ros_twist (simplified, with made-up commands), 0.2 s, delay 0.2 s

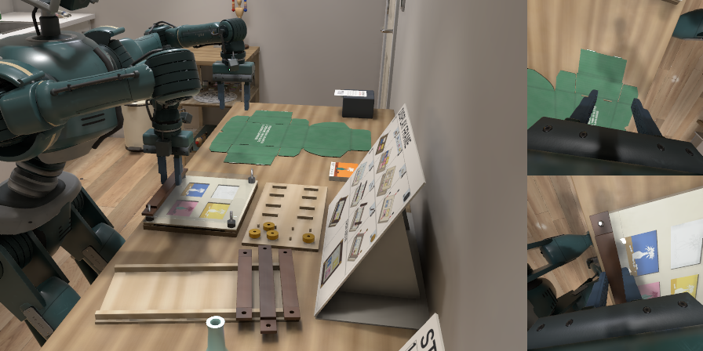R 234 92 51, 0 0 -100, 100 0 0, 25. L 326 398 155, 0 0 -100, -100 0 0, 60. Base. Camera 660 -1060 588, -16 90 -40, 99 17 0

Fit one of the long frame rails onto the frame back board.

right_twist: {linear: {x: 0.000, y: 0.000, z: 0.000}, angular: {x: 0.00, y: 0.00, z: 0.00}}
right_gripper: {position: 0.040}
left_twist: {linear: {x: 0.000, y: 0.000, z: 0.000}, angular: {x: 0.00, y: 0.00, z: 0.00}}
left_gripper: {position: 0.060}
cmd_vel: {linear: {x: 0.000, y: 0.000}, angular: {z: 0.00}}
